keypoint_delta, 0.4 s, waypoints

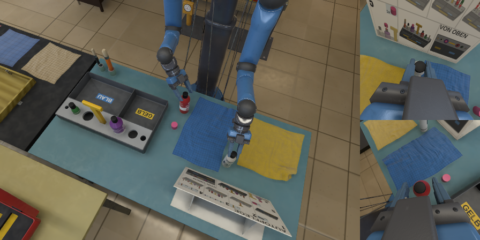R 48 931 621, 46 75 -48, -72 0 -69, 62. L 263 942 309, -14 74 -65, -98 0 21, 27. Base. Camera 1911, 2 89 45, 100 -2 0

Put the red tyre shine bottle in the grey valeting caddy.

R501499499458501461540501540 L500501499527500495474501507 B500500500
